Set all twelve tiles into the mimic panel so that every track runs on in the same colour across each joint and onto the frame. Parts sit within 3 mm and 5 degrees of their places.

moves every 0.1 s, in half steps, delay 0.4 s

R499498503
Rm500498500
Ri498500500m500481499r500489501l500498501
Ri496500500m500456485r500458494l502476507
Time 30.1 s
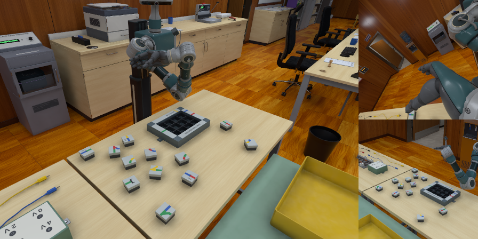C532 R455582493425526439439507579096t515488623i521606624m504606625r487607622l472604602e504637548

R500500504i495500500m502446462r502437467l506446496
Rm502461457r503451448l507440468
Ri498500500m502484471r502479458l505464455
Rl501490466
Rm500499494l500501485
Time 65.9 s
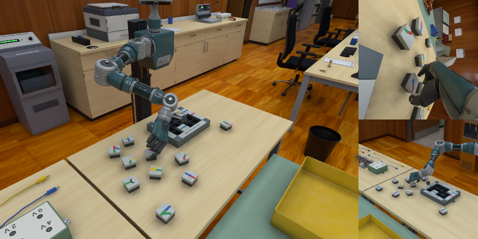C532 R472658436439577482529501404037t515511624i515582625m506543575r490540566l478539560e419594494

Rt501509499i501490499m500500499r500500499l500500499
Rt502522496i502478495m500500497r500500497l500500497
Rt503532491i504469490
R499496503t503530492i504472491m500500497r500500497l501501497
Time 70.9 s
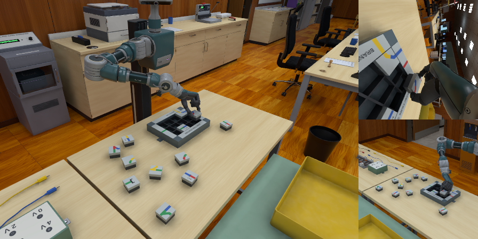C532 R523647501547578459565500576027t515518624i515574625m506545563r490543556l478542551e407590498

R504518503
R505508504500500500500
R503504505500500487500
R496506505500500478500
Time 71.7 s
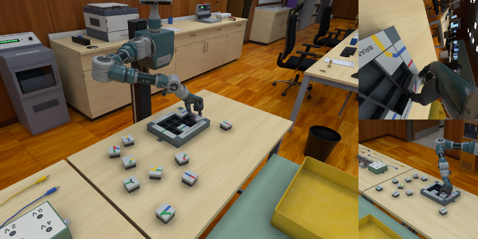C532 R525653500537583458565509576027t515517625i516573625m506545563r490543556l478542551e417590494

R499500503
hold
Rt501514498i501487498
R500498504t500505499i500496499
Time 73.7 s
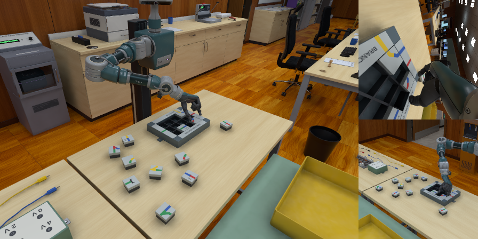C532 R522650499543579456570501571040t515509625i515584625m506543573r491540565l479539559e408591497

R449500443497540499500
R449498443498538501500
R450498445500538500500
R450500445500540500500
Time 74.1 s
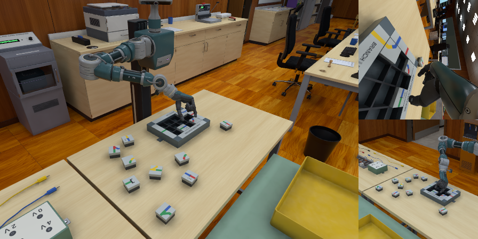C532 R513647489530579446587501550040t515509625i515584625m506543574r490540565l478539559e400591501

R449500443498540501500
R449498443498538501500
R449498443498538501500
R450498442500540500500
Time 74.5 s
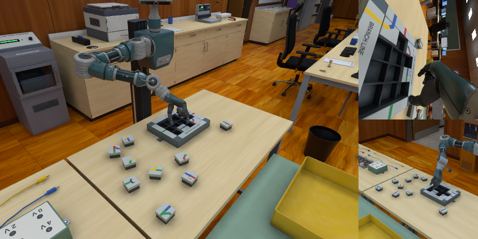C532 R502647476515578440597500524040t515509625i515584625m506543574r490540566l478539559e393591505

R450498442500540500500
R450500442498540501500
R449498443498538501500
R450498442497538499500
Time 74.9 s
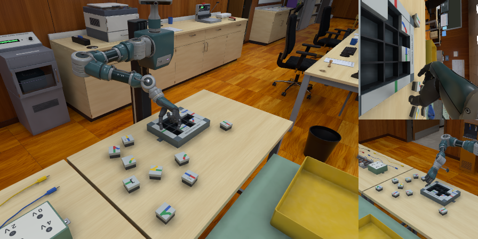C532 R490647464497578438600501496040t515509625i515584625m506543574r490540566l478539559e390590508

R450498440497540499500
R450498440498540501500
R450498440498538501500
R450500440498538501500
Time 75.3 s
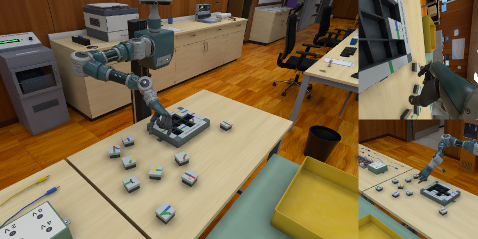C532 R479647451480578441595500469040t515509625i515584625m506543574r490540566l478539559e389590508

R450502442500538500500
R454504445500538500500
R457508450498540501500
R465510457498540501500
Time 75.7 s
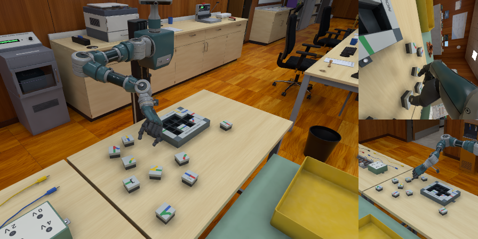C532 R468647439464578448583500444040t515509625i515584625m506543574r490540566l478539559e390590507

R472510467498536501500
R483508480498526501500
R488504490498516501500
R494500496500508500500
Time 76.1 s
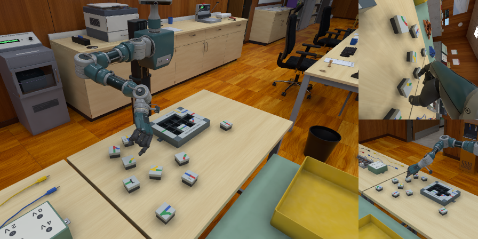C532 R458648428451577460564500423040t515509625i515584625m506543574r490540566l478539559e394591504

hold
hold
hold
hold
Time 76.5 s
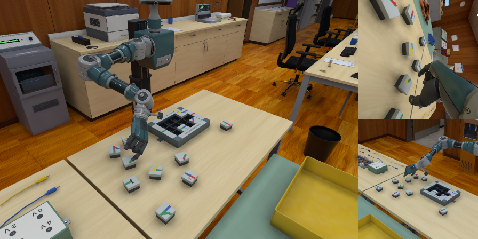C532 R454650424445577468550500413040t515509625i515584625m506543574r490540566l478539559e399592502

R502498504
Re506492495
Re506490495
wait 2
R494516501501502502500
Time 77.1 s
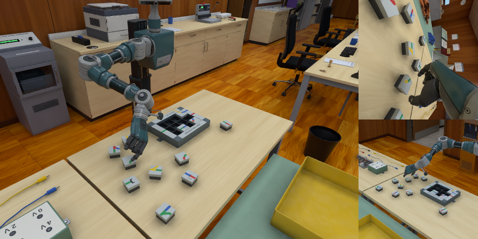C532 R454650423445577469549500413040t515509625i515584625m506543574r490540566l478539559e400592501

R489532501
R491538500
R494532501498502501500t500502500i500497500
R496522502t500508500i500491500
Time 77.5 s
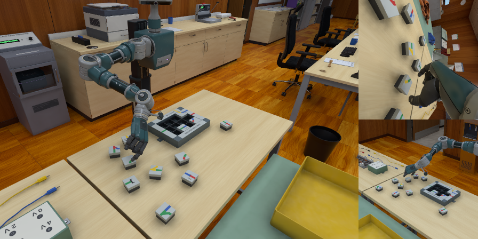C532 R454650423445577469549500413040t515509625i515584625m506543574r490540566l478539559e400592501

R499512503t500511500i500489500
Rt500510500i500495500
Rt500498500
Rt501508498i501488498m500500499r500500499l501500499
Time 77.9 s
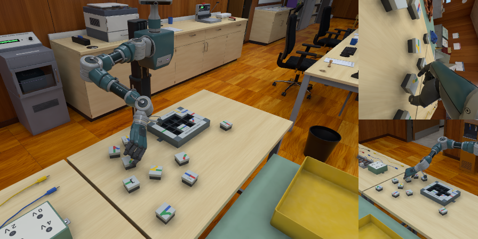C532 R453658423443577470548501412038t515510625i515582625m506543574r490540566l478539559e401593501

Rt502521495i502476494m500500497r500500497l501500497
Rt503532491i504469490
Rt503530492i504471491m500500497r500500497l501500497
Rt502530492m500500497r500500497
Rt502528493i502472492m500500497l500500498
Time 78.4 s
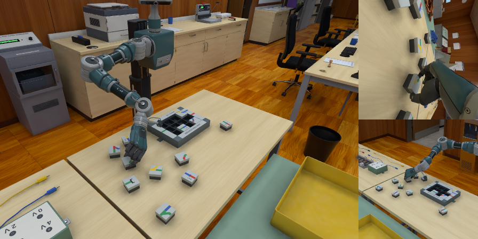C532 R453659423443577470548500412028t515516624i515575625m506543574r490540565l479539559e402593500

Rt502525494i502474493m500500497r499500497l500500498
R499498503t502523495i503477494m500500497l500500498
Rt501520496i503480495m500500497r500501497l500501498
Rt501517497i502482496m500500497r500501498l500501498
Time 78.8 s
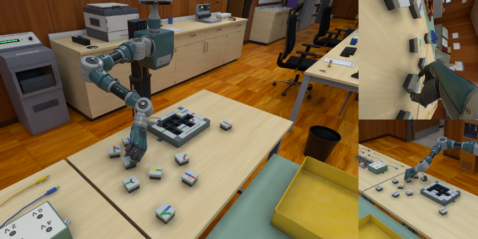C532 R453659423443577469548500412026t515518624i516574625m506544570r491540561l480539556e402593500

Rt501516497i501483496
Rt501516498i502484497m500501498r500501499l500501499
R499488503
R499472503t501517497i502483497m500501499r500501499l500501499
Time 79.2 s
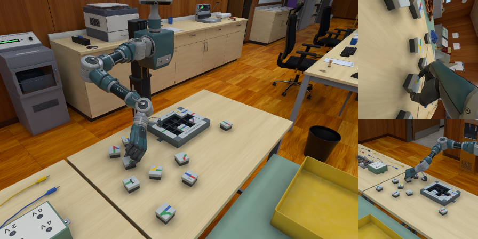C532 R453659423443577470548500412026t515517624i515574625m506544566r490540558l479540553e402593500

R499452503500498500500i502483496r499501499
R500436504500496500500
R505436511500488500500
R512452519500474500500
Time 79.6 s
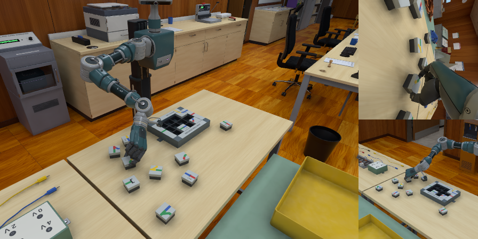C532 R452658423443577470548501412027t515517625i515574625m506544563r490541557l478541551e401593500

R519472529500464500500
R526488538500460500500
R532496545500458500500t501519496r500501500
R533500548500458500500
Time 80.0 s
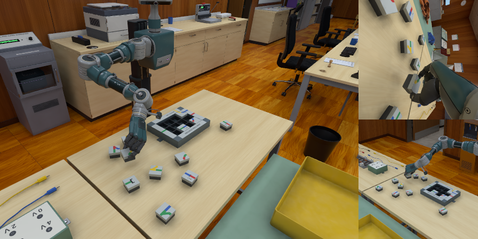C532 R453647423445577468551501414027t515517624i515573625m506545563r490542556l478542551e398591502

R535498547499458498500i502483496
R535498547499460498500i502482496
R535498547500460500500i502481496
R535500547502460499500
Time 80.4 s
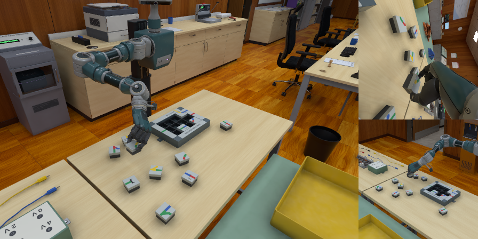C532 R458644430455577454573501431027t515517624i515573625m506545563r490542556l478542551e391590507

R535498547502458499500
R535498547500458500500
R535498547499458498500
R534498545501460497500e488502508
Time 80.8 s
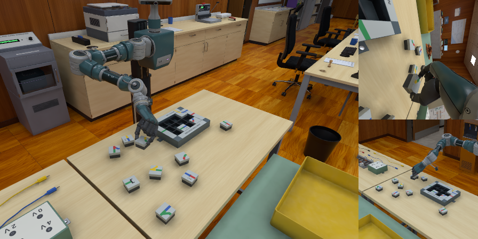C532 R466644438470576443589501455027t515517624i515574625m506545563r490543556l478542551e386589510

R534498545502460499500t501517497i502482496
R536498544500460500500
R536498544500460500500
R534500545500458500500
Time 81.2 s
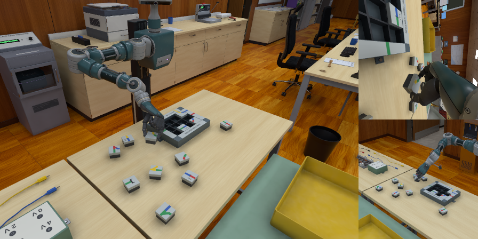C532 R475644447489577437599501484027t515517624i515574625m506545563r490543556l478542551e383588513

R536498544499458498500
R536500544500460500500
R535500543500460500500
R534500541500458500500
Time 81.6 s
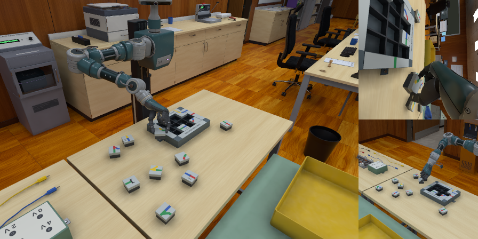C532 R483644456507577437599501512027t515517624i515574625m506545563r490543556l478542551e383588513

R531500538500458500500
R529502535500458500500
R521506528500460500500
R518508522500464500500
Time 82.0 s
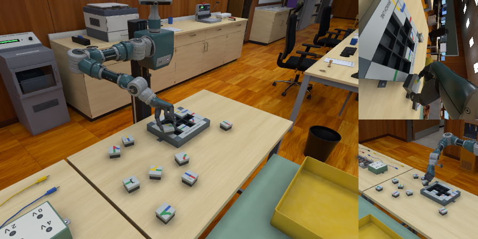C532 R491644465525577441592500540027t515517624i515574625m506545563r490543556l478542551e385588512

R513508516500472500500t500516497i503483496
R508504512500482500500
R504502507500490500500
R501500506t501519497i502482496
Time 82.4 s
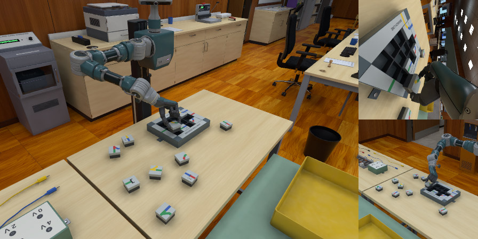C532 R497645471541577451576500565027t515517624i515574625m506545563r490543556l478542551e388589509

R500500504500498500500t501521496i501480495
hold
Rt502521496i502480495
Rt502520496
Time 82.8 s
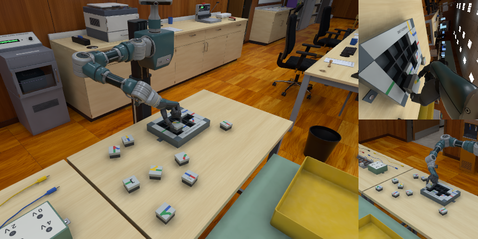C532 R499647473548577458566500576027t514517624i516573625m506545563r490543556l478542551e391590507

Rt502519497i503481496
R505502504500500509500
R514510506501500524500
R518518504501502529500
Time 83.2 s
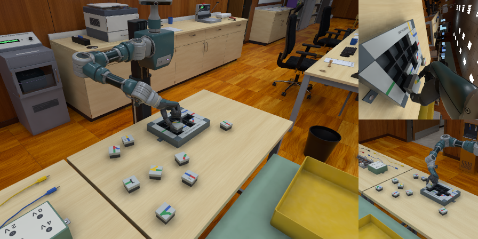C532 R499647474549577459565500576027t514517624i515573625m506545563r490543556l478542551e391590507

R512524501500502522500t501518497i501483496
R503520501499500512500
R505512504t502517497i502484496
R505506504501500493500t501517497
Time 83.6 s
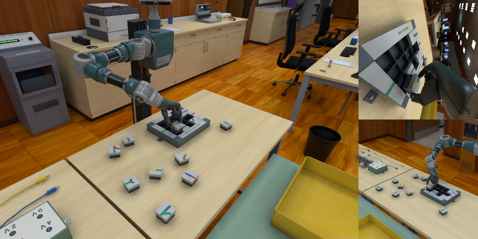C532 R500648474543581459565504576027t514517624i516573625m506545563r490543556l478542551e394591505

R500508504500500482500
R493512504502500477500t502521496i502484496
R488512504502500477500t502525495i502482496
R491508500501500484500t502526495i502481496
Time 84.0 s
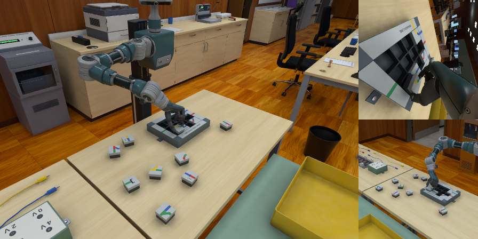C532 R502652474534585459564511576027t515516624i515573625m506545563r490543556l478542551e399592502

R496504500i502480495
Rt502523496
Rt502520496i502480495
Rt502519497i502481496
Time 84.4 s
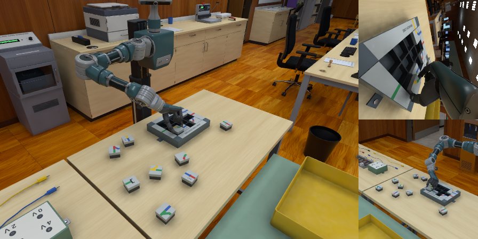C532 R501653474545580460565501576028t515516624i516572625m506545563r490543556l478542551e394592504

Rt501510499i501491499
R500496504t500501500i501500500
Rt500499500i500501500
Rt500499500i500501500
Rt500498500i500501500
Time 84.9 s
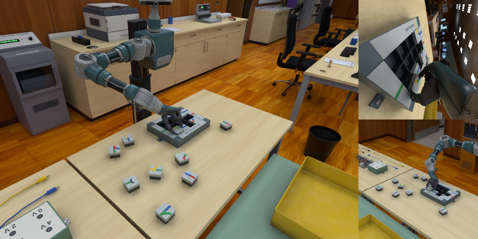C532 R500654474548578460565499576027t514517624i515573625m506545563r490543556l478542551e394591505

Rt500498500i500502500
Rt500493500i500509500m500499504r500500503l500499503
Rt501495500m500498507r500499504
Rm500498507r500497505l501498506
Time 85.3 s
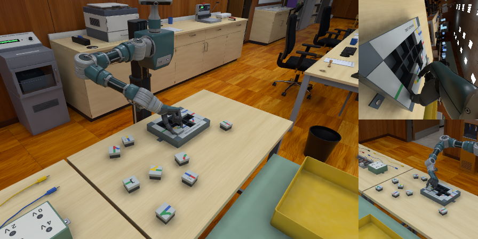C532 R500654474548578460565499576030t514514625i515575626m506545563r490543556l478542551e394591505

R499494503500502500500m500500506r500498505
R496480502500506500500m500501504r500500504l500500503
R494468501500512500500m500501503r500501503l500500502
R487466500500524500500t500501500r500500502l500500502
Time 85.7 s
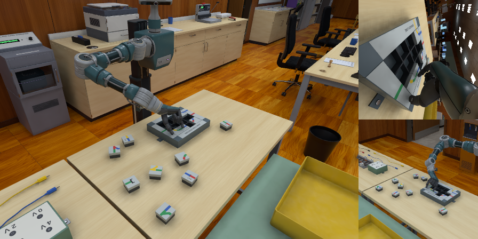C532 R500654474548578460565499576039t515509625i515584626m506543568r490542559l478541554e393591505

R478472500500534500500
R468482498500538500500r500499501
R462490495500540500500
R461496493502540499500r500500501e468492525
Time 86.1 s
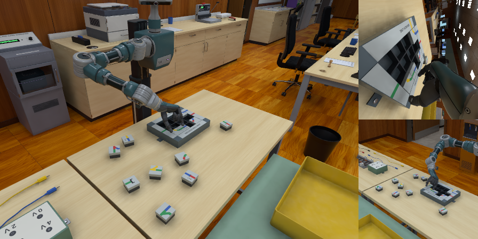C532 R499650473545578457570499572040t515509625i515584626m506544574r490541564l478539558e392591506

R463498494502538499500e468496525
R463498494500538500500
R462498495501540502500
R462500495501540502500
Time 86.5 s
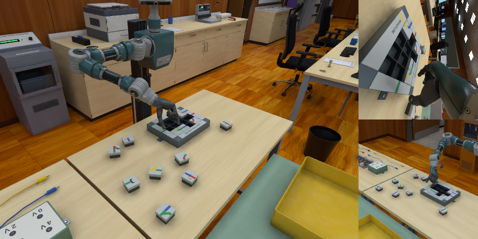C532 R492647471532578446587499550040t515509625i515584626m506544574r490540566l478539559e385588511

R461500493501538502500
R460498491500538500500
R460498491500540500500
R462498492502540499500
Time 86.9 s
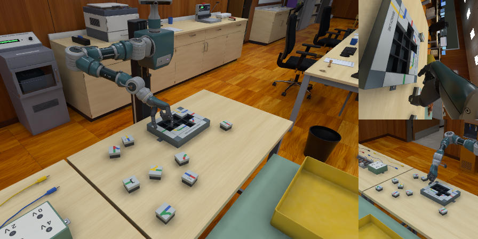C532 R483647469515579441597499524040t515509625i515584626m506544574r490540566l478539559e380587516

R461500490503540501500
R461498489500540500500
R461500490500540500500
R461500490500538500500
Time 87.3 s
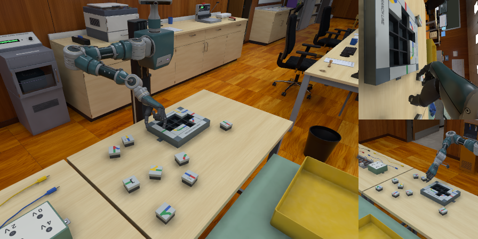C532 R474646467499579439600499497039t515509625i515584626m506544574r490540566l478539559e376587520

R463498490501538502500e499512498
R461498489501540502500
R463498490500540500500
R461502490500538500500
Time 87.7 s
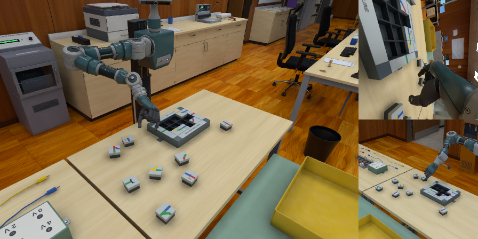C532 R466647465482580442595499469039t515509625i515584626m506544574r490540566l478539559e375587521

R463502490501538502500
R462506488501540502500
R467508488500540500500
R470512490500538500500
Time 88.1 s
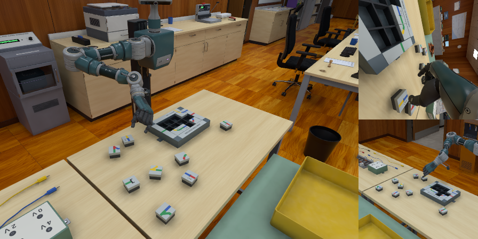C532 R457647462467580450583499444039t515509625i515584626m506544574r490540566l478539559e375589521

R478512493500536500500
R487508496500528500500
R493504499501518502500
R496502502501508502500
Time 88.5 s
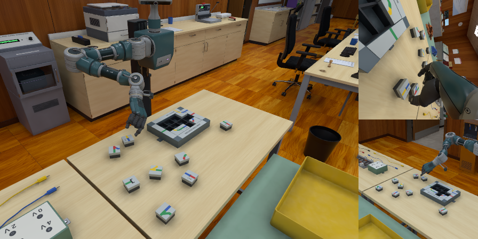C532 R449648460455580462564499423039t515509625i515584626m506544574r490540566l478539559e377589519

hold
hold
R494518501499504503500
R488536499499506503500
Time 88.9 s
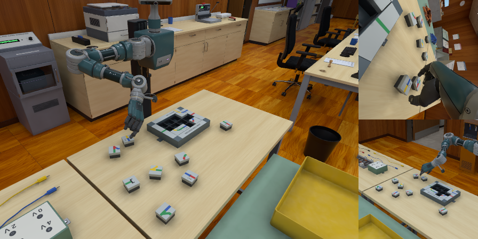C532 R446650459448580470550500413039t515509625i515584626m506544574r490540566l478539559e381589515

R491542500501504502500
R496534502501502502500t500502500i500498500
R499522503t500508500i500493500
R499512503t500511500i500489500
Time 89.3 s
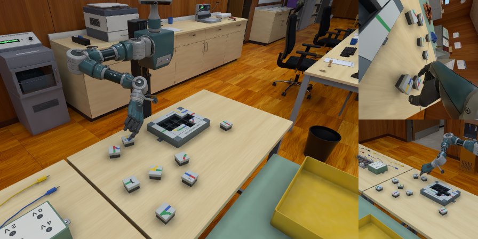C532 R445652459447580471548500412039t515509625i515584626m506544574r490540566l478539559e382589514

Rt500502500i500498500
Rt500512498i501487498m500500498r500500498l501500499
Rt502524494i503476494m500500497r500500497l501500497
Rt503532491i504468490m500500497r500500497
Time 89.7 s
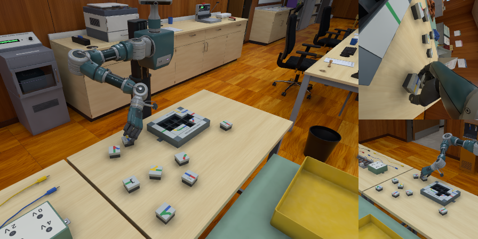C532 R444659459446579473546501411032t516514625i515580626m506544574r490540566l478539559e384590512

Rt502530492i503470491m500500497r500500497l501500497
Ri503470491m500500497r500500497
R499496503t502526493i504474493m500500497r500500497l500500498
R499482503t501523495i504477495m500500497r500500497l500500498
R501462502t501520496i503480496m500500497l500500498
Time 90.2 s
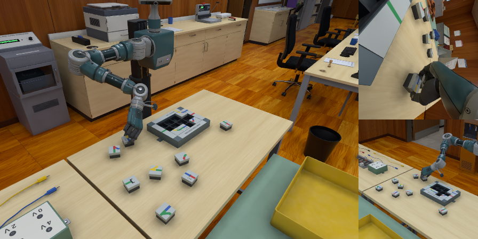C532 R444659459446579473546501411025t516519624i516575625m506544571r490540563l479539557e384590512

R502442504500498500500t501518496i502481496m500500497r500501497l500501498
R503434505500494500500t501517497i502482497m500500497l500501498
R510446511500482500500t501516497i502483497m500501498e473502523
R517464516500468500500m500501498r500501499l500501499e470502529
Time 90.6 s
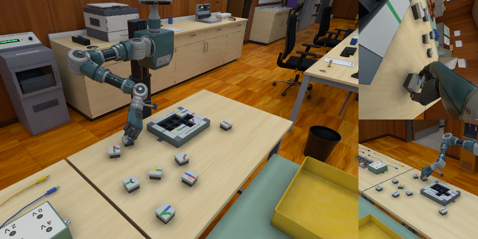C532 R444658459446579473546501411025t515519624i516575625m506544567r490540560l479540554e383590513

R527482522500460500500e472500528
R534492528499458498500e478498523
R540500531499458498500r499501499e483500520
R543500532499458498500
